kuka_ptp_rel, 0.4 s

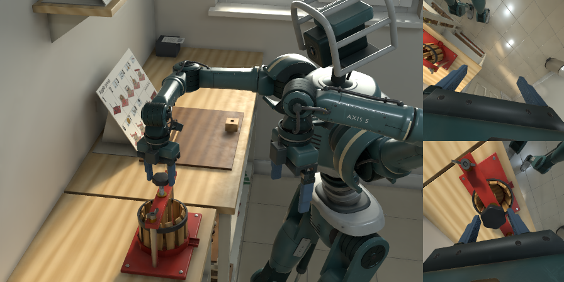R joints 88 33 -84 92 -90 96 -165, 484 -133 242, -3 0 -100, -70 71 3, 59. L joints -3 128 30 108 135 -98 33, 334 319 479, 0 0 -100, 0 100 0, 110. Torso joints 457. Base. Camera 819 1122 1158, -31 -80 -52, -93 36 1

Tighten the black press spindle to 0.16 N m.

R: PTP_REL {A1 0.01, A2 0.01, A3 0.01, A4 0.00, A5 0.02, A6 0.02, A7 -0.05}
R: GRIP(19.3)
